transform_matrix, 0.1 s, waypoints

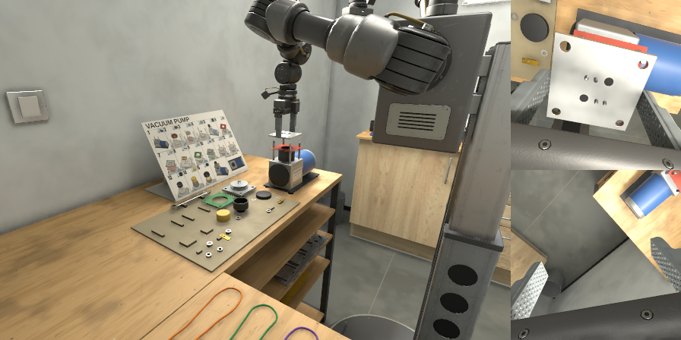R 337 -304 532, 0 1 -100, 53 85 1, 110. L 478 -38 220, 0 1 -100, -3 -100 -1, 91. Base. Camera -8 886 444, 53 -78 -34, -83 -56 0
right matrix: -0.849 0.529 0.005 0.337 0.529 0.848 0.005 -0.304 -0.001 0.007 -1.000 0.532; gripper: 0.110
left matrix: 0.999 -0.032 0.003 0.478 -0.033 -0.999 0.008 -0.038 0.003 -0.009 -1.000 0.220; gripper: 0.091
base: 0.000 0.000 0.000

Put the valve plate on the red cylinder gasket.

right matrix: -0.849 0.529 0.004 0.338 0.529 0.849 0.004 -0.302 -0.001 0.006 -1.000 0.532
left matrix: 0.999 -0.033 0.002 0.475 -0.033 -0.999 0.001 -0.046 0.002 -0.001 -1.000 0.210; gripper: 0.081
